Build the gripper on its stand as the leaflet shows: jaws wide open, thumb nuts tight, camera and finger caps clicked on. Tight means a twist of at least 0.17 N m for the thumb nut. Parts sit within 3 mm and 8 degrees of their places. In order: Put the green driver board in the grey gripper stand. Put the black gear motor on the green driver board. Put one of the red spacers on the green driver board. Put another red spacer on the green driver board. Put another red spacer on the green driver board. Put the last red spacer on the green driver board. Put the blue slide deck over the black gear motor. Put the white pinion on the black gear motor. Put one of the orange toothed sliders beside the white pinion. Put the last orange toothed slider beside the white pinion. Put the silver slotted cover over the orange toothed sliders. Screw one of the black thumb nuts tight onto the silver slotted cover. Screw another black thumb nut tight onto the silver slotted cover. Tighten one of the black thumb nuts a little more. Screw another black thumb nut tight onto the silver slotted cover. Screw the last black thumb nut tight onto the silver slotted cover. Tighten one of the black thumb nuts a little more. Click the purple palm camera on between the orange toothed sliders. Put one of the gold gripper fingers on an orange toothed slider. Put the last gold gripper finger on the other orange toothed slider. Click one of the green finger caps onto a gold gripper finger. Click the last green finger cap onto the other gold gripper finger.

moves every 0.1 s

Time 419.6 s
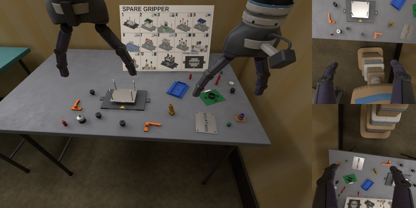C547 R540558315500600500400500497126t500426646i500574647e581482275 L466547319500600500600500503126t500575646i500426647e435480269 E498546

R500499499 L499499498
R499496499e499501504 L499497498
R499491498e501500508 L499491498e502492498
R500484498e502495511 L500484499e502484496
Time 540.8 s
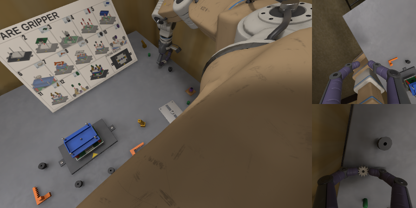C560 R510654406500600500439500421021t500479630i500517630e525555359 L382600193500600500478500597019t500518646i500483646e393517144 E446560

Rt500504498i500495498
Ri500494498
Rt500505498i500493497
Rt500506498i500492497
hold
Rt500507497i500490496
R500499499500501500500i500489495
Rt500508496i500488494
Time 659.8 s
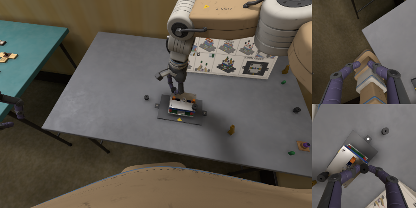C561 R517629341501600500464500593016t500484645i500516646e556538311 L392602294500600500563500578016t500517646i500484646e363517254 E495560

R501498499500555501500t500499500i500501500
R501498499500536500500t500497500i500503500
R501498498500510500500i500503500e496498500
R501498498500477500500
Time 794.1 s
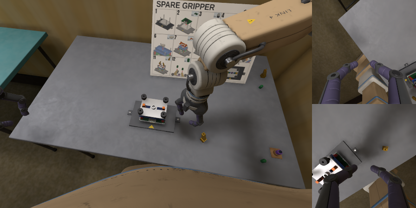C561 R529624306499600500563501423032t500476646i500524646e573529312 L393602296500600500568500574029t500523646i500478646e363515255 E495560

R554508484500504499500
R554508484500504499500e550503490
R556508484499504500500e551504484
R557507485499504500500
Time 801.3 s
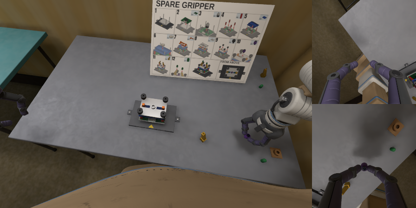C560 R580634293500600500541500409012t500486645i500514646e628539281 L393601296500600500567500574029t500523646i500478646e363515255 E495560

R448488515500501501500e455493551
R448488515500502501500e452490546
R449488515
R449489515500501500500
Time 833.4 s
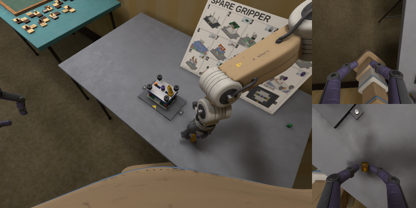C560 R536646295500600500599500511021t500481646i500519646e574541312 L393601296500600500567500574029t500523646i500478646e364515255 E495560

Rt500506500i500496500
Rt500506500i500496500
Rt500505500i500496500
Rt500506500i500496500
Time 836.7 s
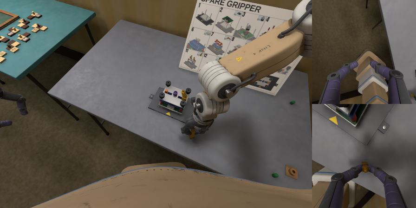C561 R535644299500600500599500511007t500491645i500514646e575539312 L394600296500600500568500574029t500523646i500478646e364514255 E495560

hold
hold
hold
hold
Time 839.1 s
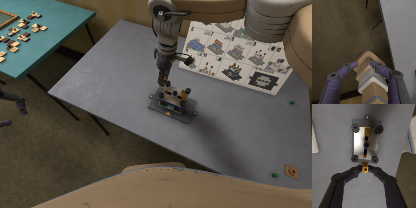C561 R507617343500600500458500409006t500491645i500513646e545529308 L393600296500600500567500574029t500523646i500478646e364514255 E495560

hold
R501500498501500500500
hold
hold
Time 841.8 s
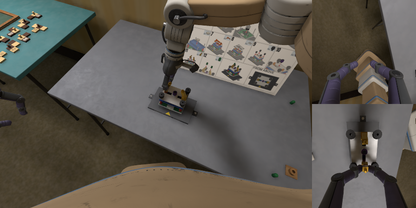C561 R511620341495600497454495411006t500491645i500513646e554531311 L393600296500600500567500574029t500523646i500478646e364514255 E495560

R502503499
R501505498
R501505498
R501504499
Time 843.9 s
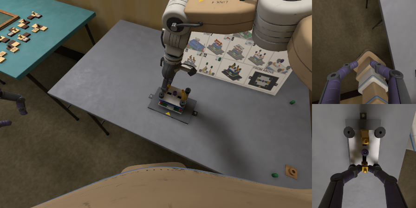C560 R510625341495600497454495411011t500488646i500515646e553534311 L393600296500600500567500574029t500523646i500478646e364514255 E495560

hold
hold
hold
Rt500497500i500499500
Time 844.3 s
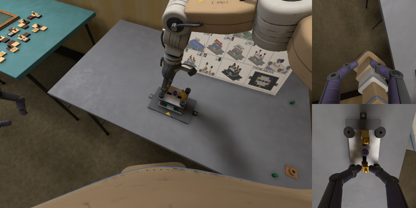C561 R510625341495600497454495411015t500486646i500518646e553534311 L393600296500600500567500574029t500523646i500478646e364514255 E495560

Rt500496500i500499500
hold
Ri500500501
hold
hold
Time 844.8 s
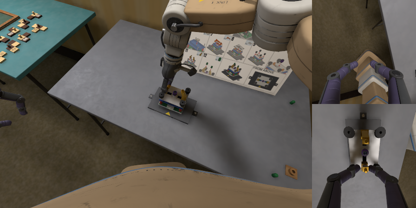C561 R510625341495600497454495411018t500482646i500517647e553534311 L393600296500600500567500574029t500523646i500478646e364514255 E495560

R501484498t500495501i500504500
R503470498500499501500
R509459495500495500500t500497500e511470500
R519461489500491499500i500502500e520466499
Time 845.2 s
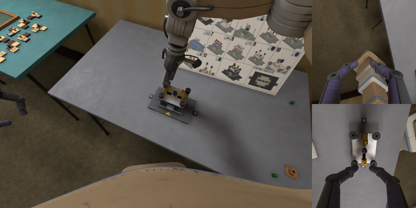C561 R512613340495600498458496409026t500478646i500521647e556527311 L393601296500600500567500574029t500523646i500478646e364515255 E495560

R532477481500489499500e534475500
R544499476500487500500
R550510474500486500500
R551513472499486499500
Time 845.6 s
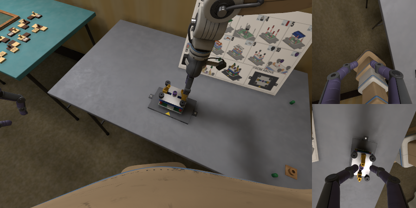C561 R529612331495600498475497403027t500478646i500521647e575521311 L393600296500600500568500574029t500523646i500478646e363514255 E495560

R549513472499486499500
R549513472500485499500
R548513471500486499500
R548514470500486499500
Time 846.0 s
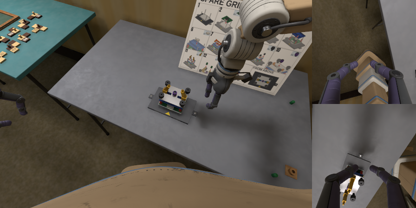C560 R549618320497600498495498400027t500478646i500521647e594523307 L393601296500600500567500574029t500523646i500478646e363515255 E495560

R547514468500486499500
R545513468500486499500
R545513466500486499500
R543513465500486500500
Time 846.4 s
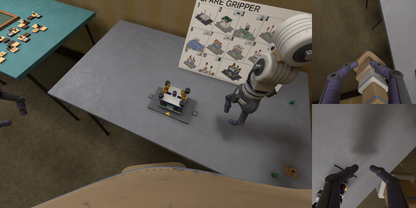C560 R567624307498600498516498401027t500478646i500522647e611527298 L393601296500600500567500574029t500523646i500478646e363515255 E495560

R540513463500486500500
R539513461500486499500
R539513460500486499500 L500499499
R538513459500486500500
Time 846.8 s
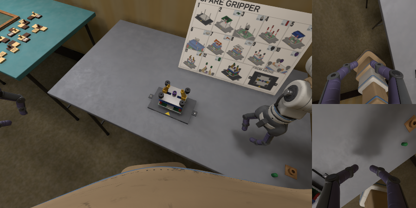C560 R583630291499600498535499406027t500478646i500522647e627533282 L393601296500600500567500574029t500523646i500478646e363515255 E495560

R535513458501486500500e531518444
R535514457501486499500e527517439
R535513458501486499500
R536513457500486499500
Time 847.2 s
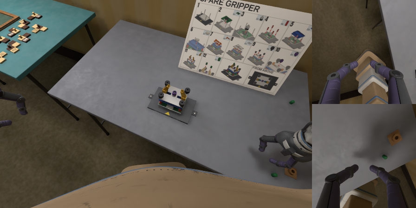C560 R598636274499600499553500415027t500478646i500522647e638539257 L393601296500600500567500574029t500523646i500478646e363515255 E495560

R533512460501487500500
R528512465501488500500e503493443
R519512475501491500500e500490469
R512513486500495499500e499493493
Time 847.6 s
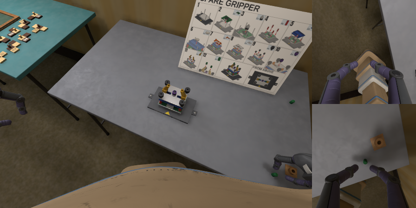C560 R608641262500600499565500424027t500478646i500522647e640536234 L393600297500600500567500574029t500523646i500478646e363514256 E495560

R505508495
hold
hold
hold
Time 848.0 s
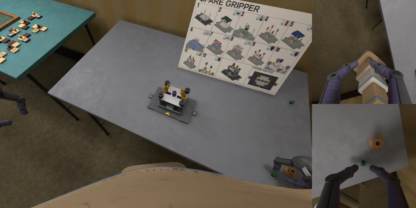C560 R609643261500600499565499424027t500478646i500522647e640537234 L393601296500600500567500574029t500523646i500478646e363515256 E495560

hold
hold
R498499500
R497499501
hold
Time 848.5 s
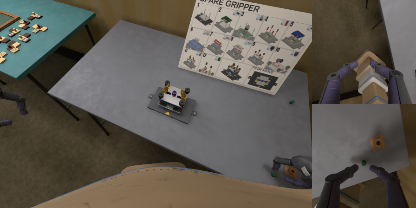C560 R608643261500600499565500424027t500478646i500522647e640537235 L393601297500600500567500574029t500523646i500478646e363515256 E495560

hold
hold
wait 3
R499505499
R499512498e502501514
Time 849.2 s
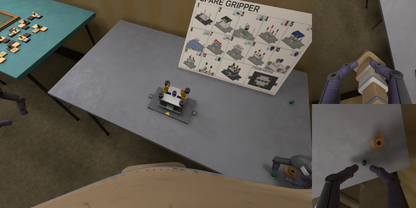C560 R608644261500600499565500424027t500478646i500522647e640537236 L393601297500600500567500574029t500523646i500478646e363515256 E495560

R499515498e501502516
R499513499501499500500e501503514
R499509500e501502510
R500506498e500502507
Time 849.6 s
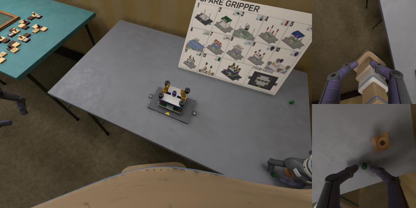C560 R608650261500600500566500425027t500478646i500522647e640538242 L393601296500600500567500574029t500523646i500478646e363515255 E495560

R500502499
hold
R500499500
Rt500505500i500494500
hold
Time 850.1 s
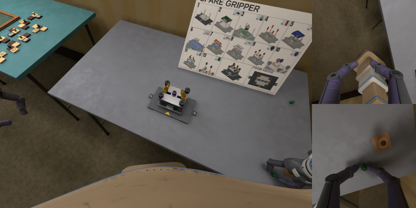C560 R608651261500600500566500425025t500479646i500521647e640538243 L393600296500600500567500574029t500523646i500478646e363515255 E495560

Rt500505500i500494500
Rt500505500i500494500
Rt500504500i500494500
Rt500505500i500494500
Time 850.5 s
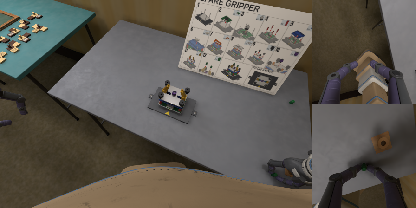C560 R608651261500600500566500425011t500486646i500514647e640538243 L393600296500600500567500574029t500523646i500478646e363515256 E495560

Rt500503499i500495498
Rt500508497i500487494
Rt500513494i500480490
Rt500513494i500480490
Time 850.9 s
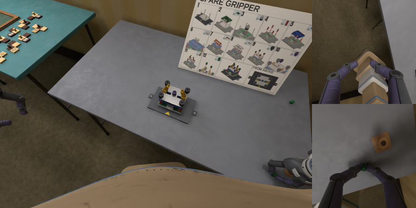C560 R608651261500600500566500425009t500487646i500512647e640538243 L393600296500600500567500574029t500523646i500478646e363515256 E495560

Rt500515493i500479490
hold
Rt500514494
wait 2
R497487503
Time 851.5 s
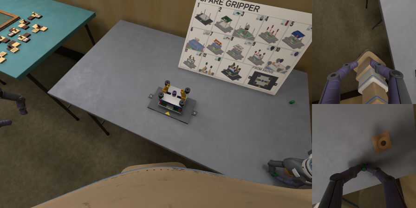C560 R608651261500600500566500425008t500487646i500512647e640538243 L393600296500600500567500574029t500523646i500478646e363515256 E495560

R492476509
R482474521
R474480533
R468482541499501500500
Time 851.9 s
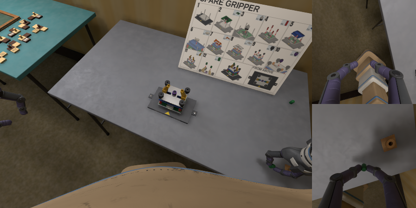C560 R601642270500600501566501425008t500487646i500512647e640539248 L393600297500600500567500574029t500523646i500478646e363515256 E495560

R467483541
R467483540
R467483540e476502558
R465482540e472495557
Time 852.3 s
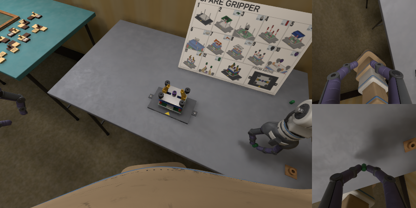C560 R588635287499600500565500424008t500487646i500512647e633543271 L393600296500600500567500574029t500523646i500478646e363515255 E495560

R464482538e469490553
R462483536e465482550
R461483534500501500500e460478546
R460482532e459476540
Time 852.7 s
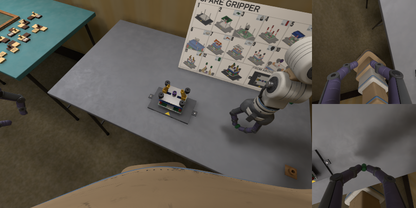C560 R572629302500600500564500424008t500487646i500512647e619536292 L393601296500600500567500574029t500523646i500478646e363515255 E495560

R458482531e456479534
R456482530
R456482527
R454482526e453482521
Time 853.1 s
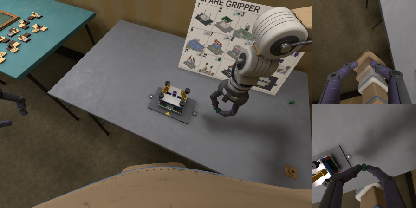C560 R554622315500600499564499423008t500487646i500512647e601529304 L393601296500600500567500574029t500523646i500478646e363515255 E495560

R454482524e451481517
R454482523501501500500e452484513
R454483522
R456484521e453487506
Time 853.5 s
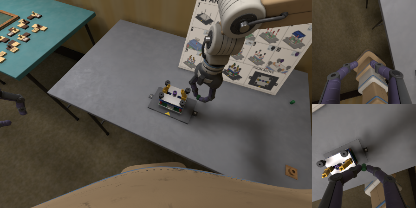C561 R535614325500600499563499423008t500487646i500512647e581522310 L393600296500600500567500574029t500523646i500478646e363514255 E495560

R462486519e457486502
R473492514
R484499508
R493502503
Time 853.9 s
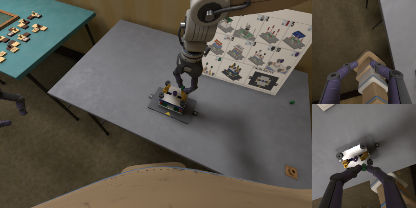C561 R523611331500600499563499423008t500487646i500512647e567519311 L393601296500600500567500574029t500523646i500478646e364515255 E495560

hold
R501499499
hold
hold
hold
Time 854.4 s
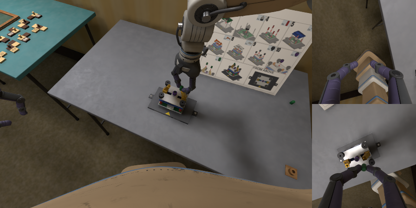C561 R522612332500600500563500423008t500487646i500512647e567519311 L393601296500600500567500574029t500523646i500478646e364515255 E495560

R502499499
R503499499
hold
hold
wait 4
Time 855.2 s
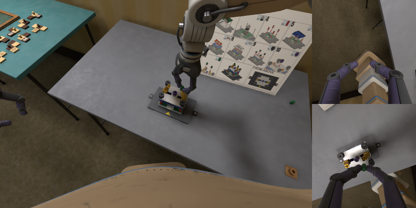C561 R522612332500600500563500423008t500487646i500512647e567519311 L393601296500600500567500574029t500523646i500478646e364515255 E495560

R504500501
R507502503499500501500
R507504503
R505505502
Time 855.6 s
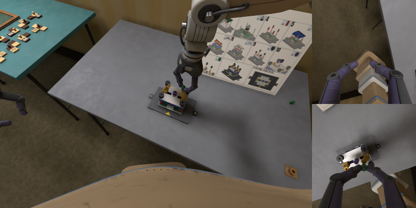C561 R524613333499600499563500423008t500487646i500512647e568520311 L393601296500600500567500574029t500523646i500478646e364515255 E495560

R503503501
hold
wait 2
R501500499
R501502499
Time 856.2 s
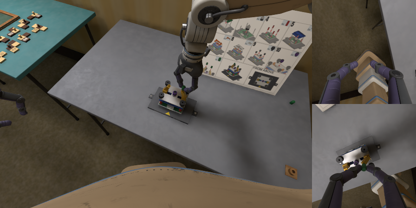C561 R524614334499600499563500423008t500487646i500512647e568521311 L393601296500600500567500574029t500523646i500478646e364515255 E495560

R501503499
R501503498
R501503498
R501504499
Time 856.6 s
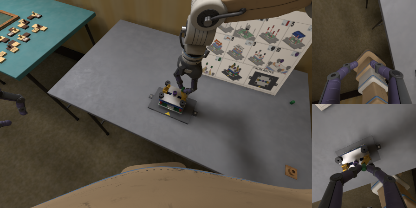C561 R524616333499600499563500423008t500487646i500512647e568522311 L393601296500600500567500574029t500523646i500478646e364515255 E495560

R501504499
R501504499
R501502499
hold
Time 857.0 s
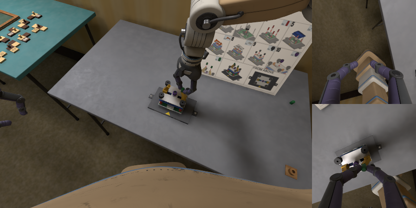C560 R524618334499600499563500423008t500487646i500512646e568523312 L393601296500600500567500574029t500523646i500478646e364515255 E495560

R501499498
hold
hold
R501499499
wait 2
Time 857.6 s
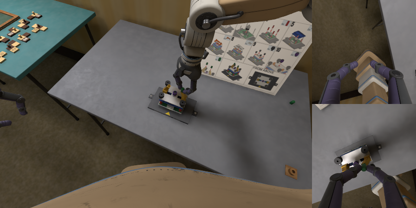C561 R524618334499600499563500423008t500487646i500512646e568523312 L393601296500600500567500574029t500523646i500478646e364515255 E495560

Rt500507497i500489496
R501499499499500500500t500501500i500499500
Rt500498500i500502500
R502499498500500500500t500496500i500504500
Rt500496500
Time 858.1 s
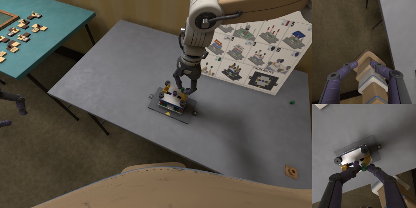C561 R524618334500600498563499423014t500485646i500514647e568523312 L393601296500600500567500574029t500523646i500478646e364515255 E495560

R501499499t500497500i500503500
Rt500499500i500502500
hold
R501496499
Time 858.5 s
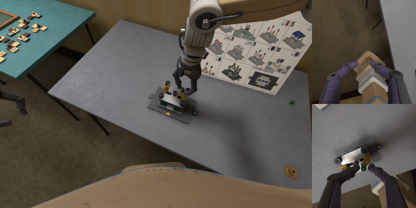C561 R524618334499600498563499423019t500482646i500517647e568523312 L393601296500600500567500574029t500523646i500478646e364515255 E495560

R501492499
R501488499
R501487499
R502489500
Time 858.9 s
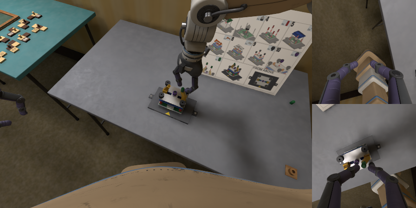C561 R524613334499600499563499423019t500482646i500517647e568521311 L393601296500600500567500574029t500523646i500478646e364515255 E495560

hold
hold
R501499499
Rt500505500i500494500
hold
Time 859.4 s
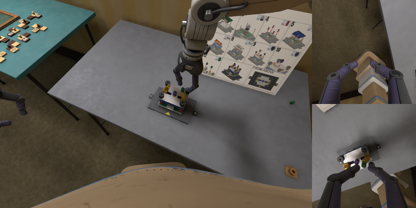C561 R524613334499600498563499423017t500483646i500516647e568520311 L393601296500600500567500574029t500523646i500478646e364515255 E495560

Rt500505500i500494500
Rt500505500i500494499
Rt500505500i500494500
Rt500505500i500494500
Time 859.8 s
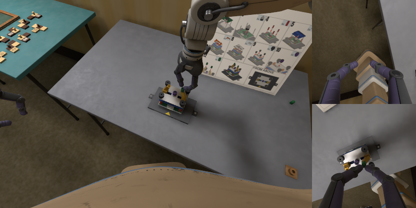C561 R524613334499600498563499423002t500490646i500509647e568520311 L393601296500600500567500574029t500523646i500478646e364515255 E495560

Rt500505500i500495500
Rt500503499i500495498
R501500499t500508497i500489495
R501501499t500504498i500493497
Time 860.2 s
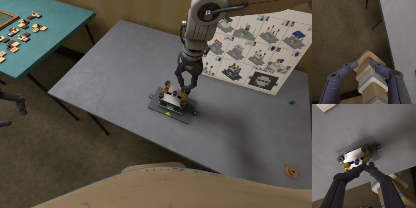C561 R524613334499600498563499423000t500494646i500506647e568520311 L393601296500600500567500574029t500523646i500478646e364515255 E495560

R501503499
R501503499
R501503498t500506498i500491496
R502503498i500490496
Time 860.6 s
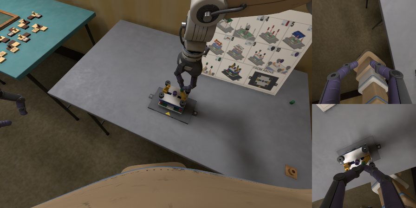C560 R524614334499600499563499423000t500493646i500506647e568521311 L393601296500600500567500574029t500523646i500478646e364515255 E495560

R502504498
R502506498
R502507498
R503507498
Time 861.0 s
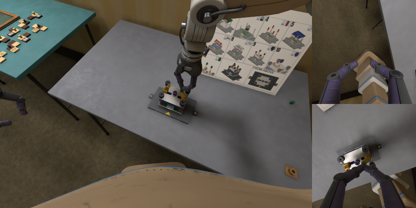C560 R524614334499600499563500423000t500493646i500506647e568521312 L393601296500600500567500574029t500523646i500478646e364515255 E495560

Rt500506497
hold
R503505498
R503501498i500491496
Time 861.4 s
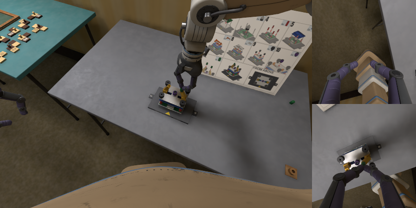C560 R524614334499600499563500423000t500493646i500505647e568521312 L393601296500600500567500574029t500523646i500478646e364514255 E495560

R501498496
R497495493
R496494493t500505498i500493497
Rt500497500i500502499
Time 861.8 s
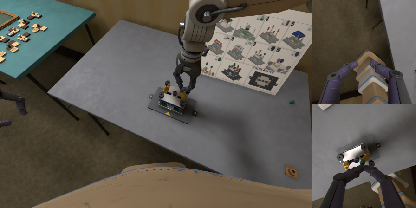C561 R523613332499600498563499423000t500493646i500506647e567520311 L393601296500600500567500574029t500523646i500478646e364515255 E495560

R500498498t500488500i500512500
Rt500486500i500515500
hold
hold
